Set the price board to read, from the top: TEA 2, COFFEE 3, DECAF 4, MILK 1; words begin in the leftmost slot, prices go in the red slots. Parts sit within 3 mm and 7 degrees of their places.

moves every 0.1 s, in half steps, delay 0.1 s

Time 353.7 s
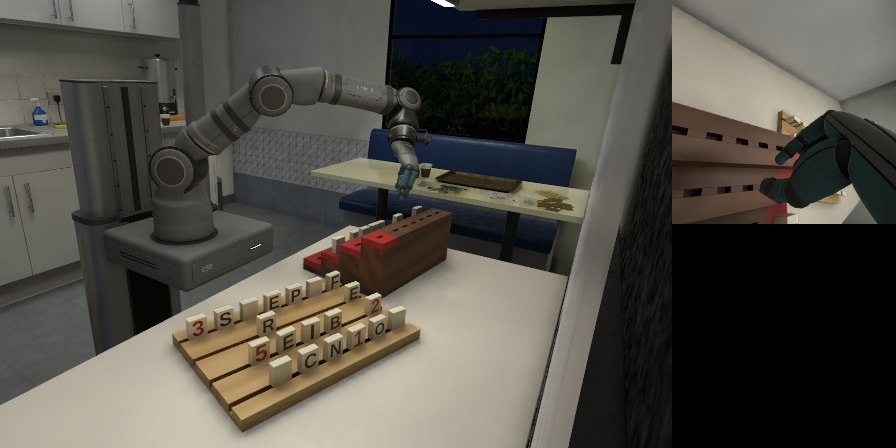C519 R528563481481598501501501400010t512523604i512556606m506536562e458510486

R416490439500606503500
R419494447500606503500
R425496455500606503500
R430500463500606503500
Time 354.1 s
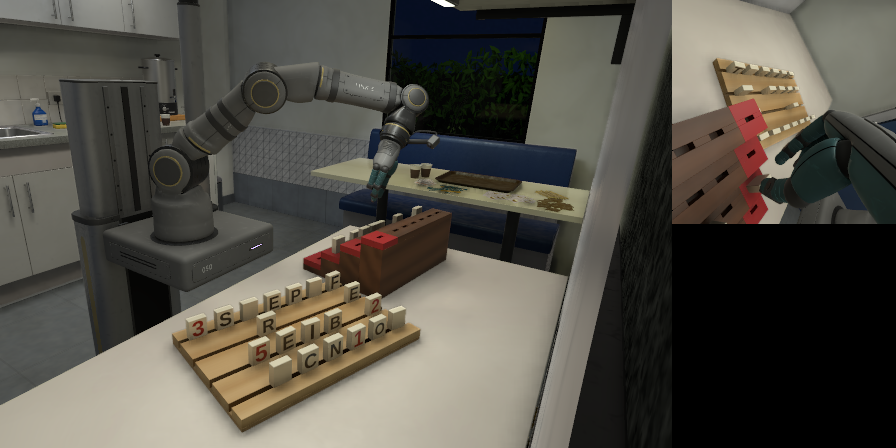C519 R515561472485598512443501418010t512523604i512556606m506536562e456508480

R439504469501606502500e486488483
R448508471501606502500e485488486
R455514470501604502500
R464518466501604502500
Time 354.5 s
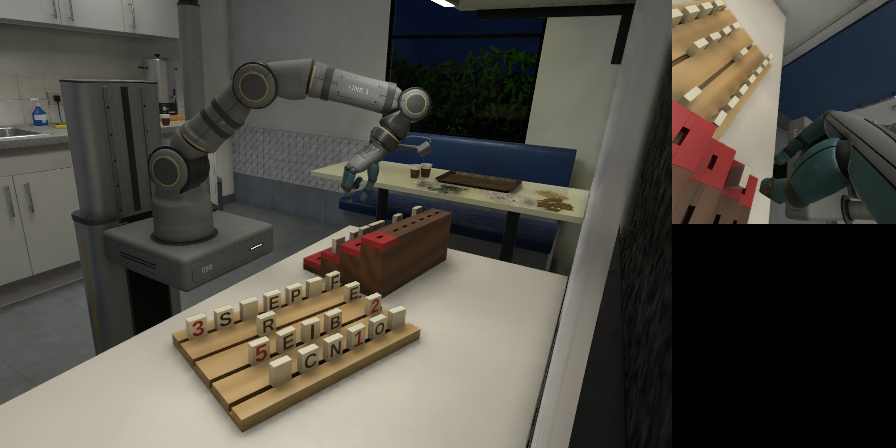C519 R505562467494598519406501466010t512523604i512556606m506536562e454506477

R472526463501598502500
R479532459501594502500e489496481
R480544451501590502500e503502508
R480558441501592502500e521514529
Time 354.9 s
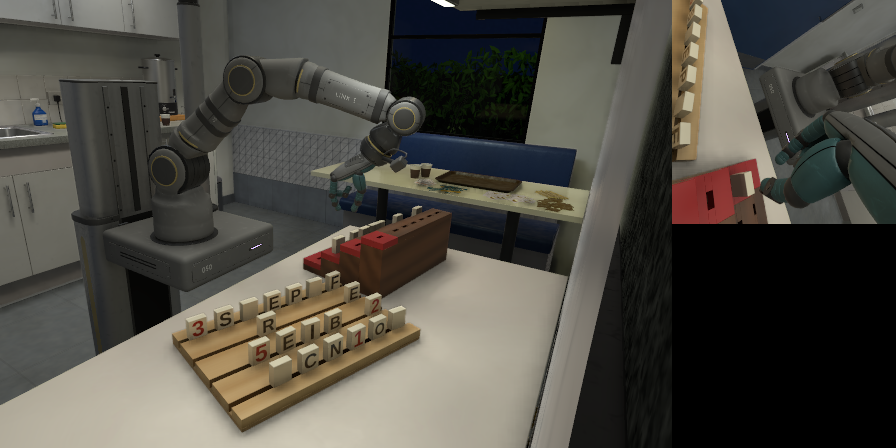C519 R500567461505598520403500523010t512523604i512556606m506536562e452506473

R480576433500586500500e533526530
R481596431499576498500e536536514
R481598438499558498500e532536497
R483586451499542498500e524530486
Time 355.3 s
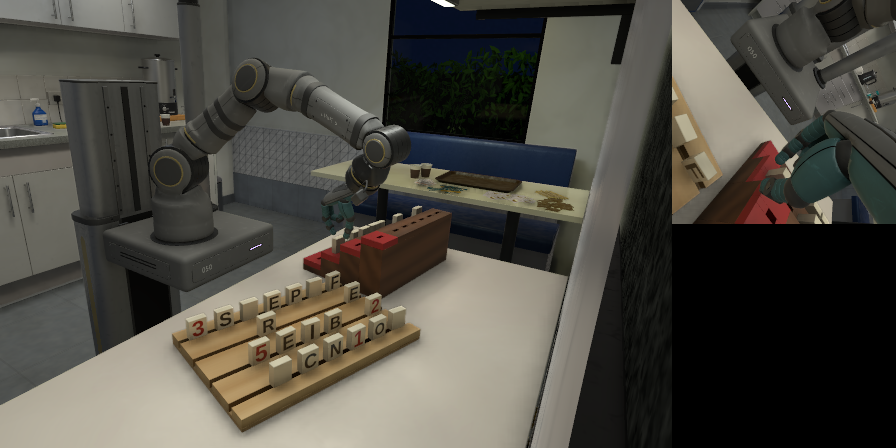C519 R498580450513598516425499566010t512523604i512556606m506536562e458511476

R487556470499524498500e514520488
R492528486499512498500
R497510495
hold
